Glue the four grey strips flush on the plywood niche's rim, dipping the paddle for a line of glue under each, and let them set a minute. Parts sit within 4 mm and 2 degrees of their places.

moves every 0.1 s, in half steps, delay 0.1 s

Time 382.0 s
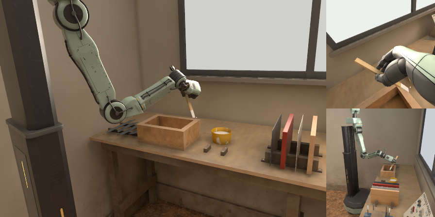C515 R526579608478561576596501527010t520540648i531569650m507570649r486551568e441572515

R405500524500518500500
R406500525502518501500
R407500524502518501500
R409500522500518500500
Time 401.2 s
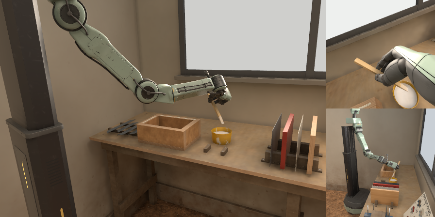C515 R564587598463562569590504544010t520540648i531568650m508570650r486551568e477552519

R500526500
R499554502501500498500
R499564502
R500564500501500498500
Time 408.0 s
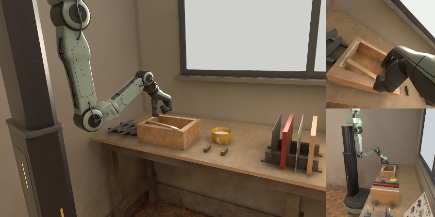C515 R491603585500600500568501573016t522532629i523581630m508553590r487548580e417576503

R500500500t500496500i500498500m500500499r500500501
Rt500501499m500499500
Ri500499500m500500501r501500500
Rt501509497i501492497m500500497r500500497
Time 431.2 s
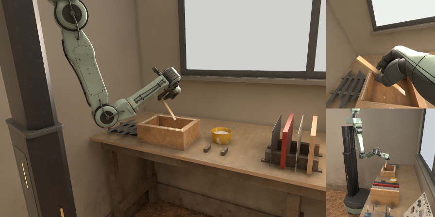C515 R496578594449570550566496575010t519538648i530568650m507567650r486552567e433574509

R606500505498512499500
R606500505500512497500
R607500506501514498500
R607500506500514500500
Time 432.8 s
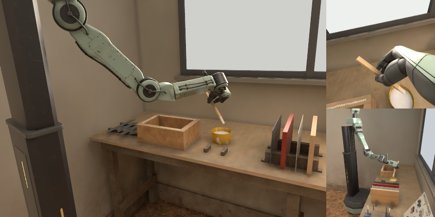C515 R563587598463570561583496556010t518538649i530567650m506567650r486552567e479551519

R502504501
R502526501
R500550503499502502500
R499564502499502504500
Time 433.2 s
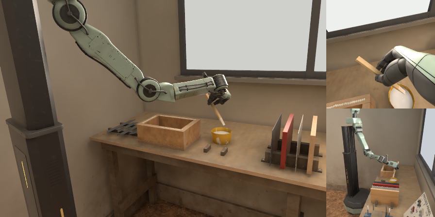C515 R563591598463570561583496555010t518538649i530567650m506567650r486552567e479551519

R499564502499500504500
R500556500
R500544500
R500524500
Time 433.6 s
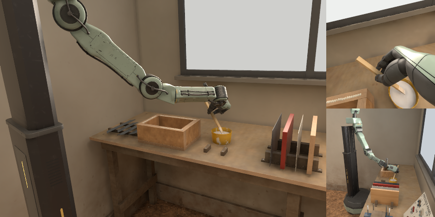C515 R563604598461570560583498555010t518538649i530567650m506567650r486552567e481548520

R500502500
R500470500
R500446500
R500428500
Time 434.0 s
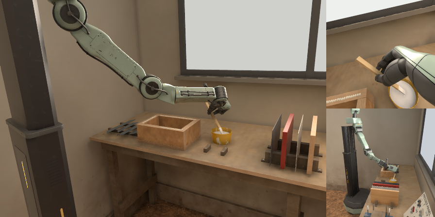C515 R563602598462570561584498555010t518538649i530567650m506567650r486552567e481548520

R497422500
R490420500
R477428500499496502500
R451446497499492502500
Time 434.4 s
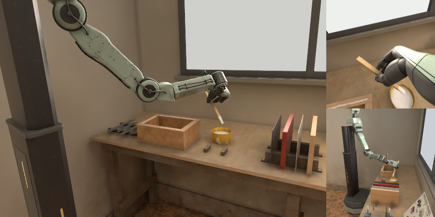C515 R562585598462570560584498555010t518538649i530567650m506567650r486552567e478551520

R427466496502488501500
R407486495502486501500
R397496495502486501500
R393502494502484501500
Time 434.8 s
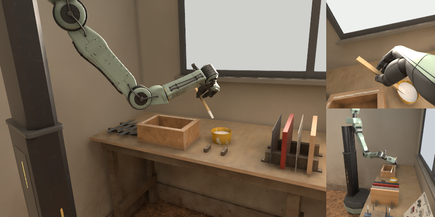C515 R544578597457571557579498561010t518538649i530567650m506567650r486552567e469558518

R393502494500484503500
R395502494500484503500
R395502494502482501500
R394500493502482501500
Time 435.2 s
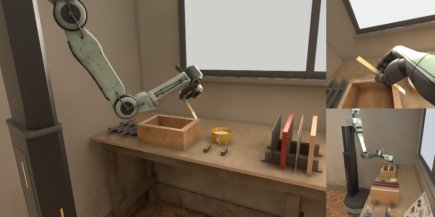C515 R521578595452570552572498569010t518538649i530567650m506567650r486552567e454567515

R394500493500484503500
R394500493500484503500
R394502493500482503500
R395502494502482501500
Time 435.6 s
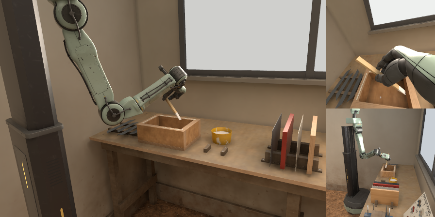C515 R497578593446570546564499577010t518538649i530567650m506567650r486552567e439572511

R397502492502484501500
R407504493499486502500
R423508495499488502500
R451518497502492501500
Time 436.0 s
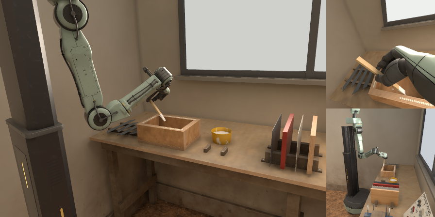C515 R475578591441571540555499583010t518538649i530567650m506567650r486552567e426575506

R478528498502496501500
R493534499
R497534500
R489524507
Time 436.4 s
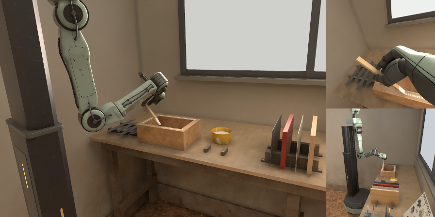C515 R470585591440570539553499585010t518538649i530567650m506567650r486552567e420576504

R476512514500498500500
R464504523
R455500528t502527490i498487495m500484492
R452498528
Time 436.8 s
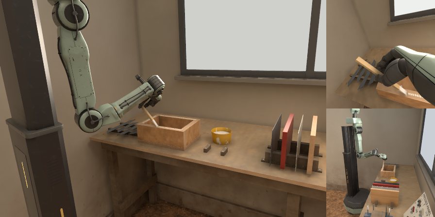C515 R464587595439570538552499585010t518538649i530567650m506567649r486552567e417576502

R452500528
R452500528
R452500528
R452498528
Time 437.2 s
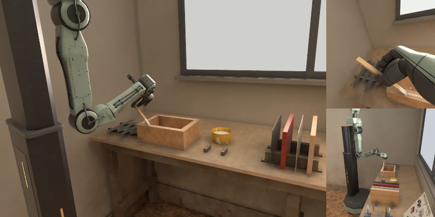C515 R453587601440570538552499585010t518538649i531567650m506566649r486552567e413576500

R453498527
R463496521
R475490516
R488472509
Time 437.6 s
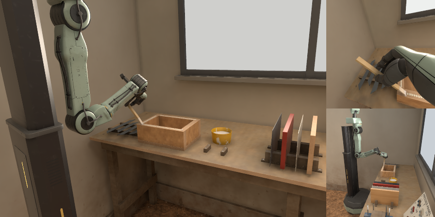C515 R444586607440570538552499585010t518538649i531567650m506567649r486552567e411576497

R503454502502502501500
R530460498502504501500
R552476495500504500500
R576490494500508500500
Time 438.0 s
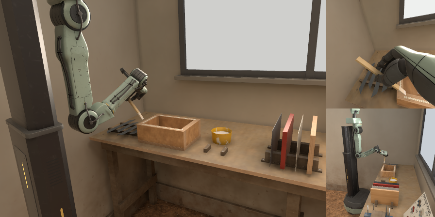C515 R447579607440570540554498584010t518538649i531567650m506567649r486552567e413576499

R597498493500510500500
R606500492500510500500
R607498493500512500500
R605498493498512499500
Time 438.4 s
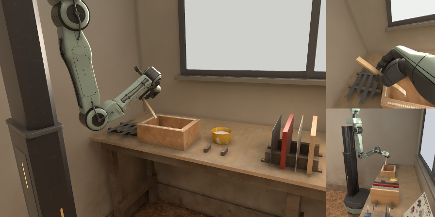C515 R469578606443569544560498580010t518538649i531567650m506567649r486552567e421576506

R603500492498512499500
R604500491498512499500
R604500491498512499500
R606500492498512499500
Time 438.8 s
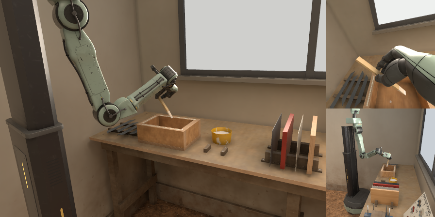C515 R493578604447569549567499574010t518538649i531567650m506567649r486552567e434574512

R604500491501512498500
R603498492501512498500
R603498492498512499500
R604500491498512499500
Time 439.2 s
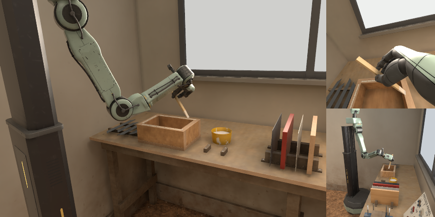C515 R516578602451569553573499569010t518538649i531567650m506567649r486552567e448569516

R604500491500512497500
R603500492500512497500i497487494
R603500492498512499500
R604498491498514499500
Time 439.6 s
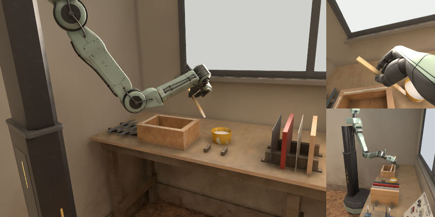C515 R540578600455569557578499563010t518537649i530566649m506566649r486552567e463562518

R600500490500512497500
R582512493500510497500
R559526496498508499500
R531540499498506499500
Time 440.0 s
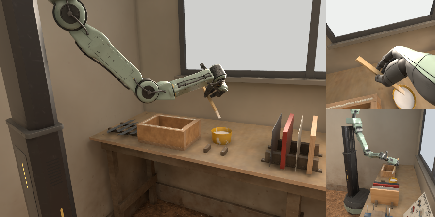C515 R560579598460569560582499557010t518537649i530567649m506566649r486552567e477552520

R510546500
R500532500
R500510500
hold
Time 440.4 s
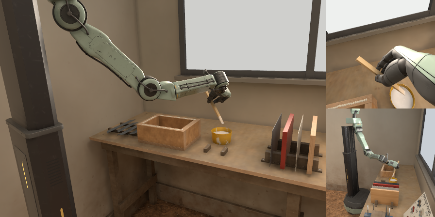C515 R563587598461570560583499555010t518537649i530567649m506566649r486552567e480550520

hold
R499526502
R500554503500498500500
R500566503498498499500
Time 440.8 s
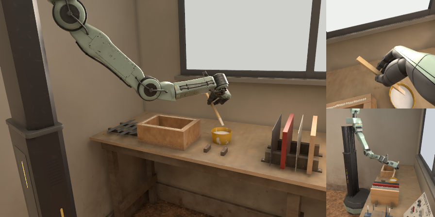C515 R563591598461570560583499555010t518537649i530567649m506566649r486552567e480550520

R502564501498498499500
R500556500
R498542499
R498522499
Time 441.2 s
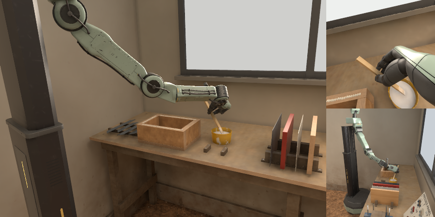C515 R563604598460570559582499557010t518537649i530567649m506566649r486552567e483547521

R500502500
R500472500
R500446500
R500428500
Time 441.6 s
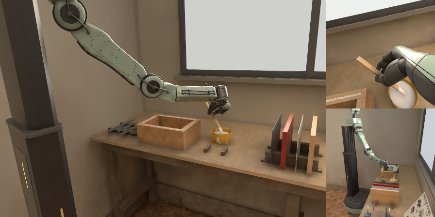C515 R563602598461570559583499556010t518537649i530566649m506566649r486552567e482547521

R497420500
R491422498
R481428495
R457448489
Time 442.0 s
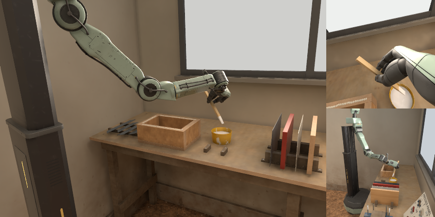C515 R562585598461571559583499556010t518537649i530566649m506566649r486552567e479550520

R436468485
R415484482
R402494479
R395500478
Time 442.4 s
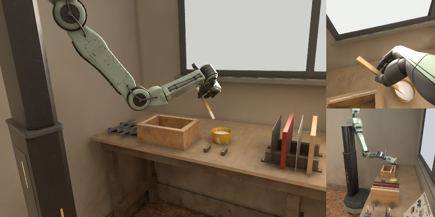C515 R547578594462571559583499556010t518537649i530566649m506566649r486552567e468559517

R395502478
R396502477
R397502475
R408504478
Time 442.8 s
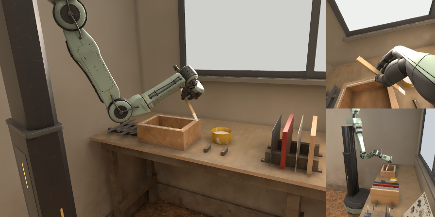C515 R524578589462571559583498556010t518537649i530566649m506566649r486552567e448570511

R424508483
R452518490
R477530494
R491534498
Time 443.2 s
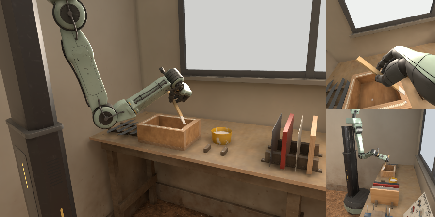C515 R509580586461571559583499556010t518537649i530566649m506566649r486552567e433574507

R499534502
R505524509
R512514520
R521506535
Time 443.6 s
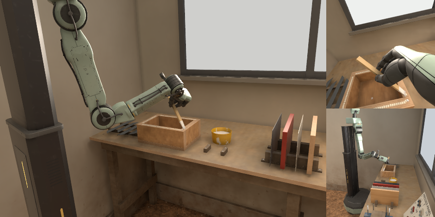C515 R509587587460570559583499556010t518537649i530567649m506566649r486552567e431575506

R527502544
R530500546
R528500548
R528498548
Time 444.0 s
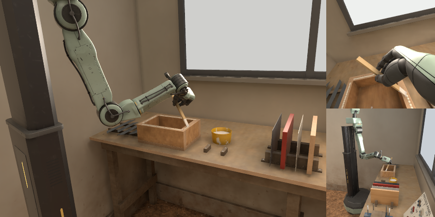C515 R516587597460570559582499557010t518537649i530567649m506566649r486552567e438573510

R528498548
R528500548
R530500546
R530500546t501528489i498488495m501486492
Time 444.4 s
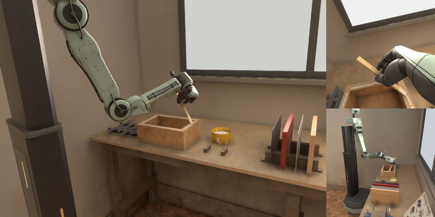C515 R522587607460570559582499557010t518537649i530567649m506566649r486552567e446570516

R527498547
R520494536
R514488524t501528490m500487493
R508472509
